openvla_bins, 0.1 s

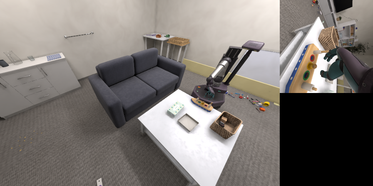R 873 60 1210, -45 82 36, 44 55 -71, 41, tips 15 19 125, 24 75 126, 6 75 125, -10 40 66, -21 39 60. Base. Camera 1475, -3 -74 -67

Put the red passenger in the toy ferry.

128 129 128 128 128 128 109 128 128 128 128 128 128 128 128 128 128 128 128 128 128 128 123 129 125
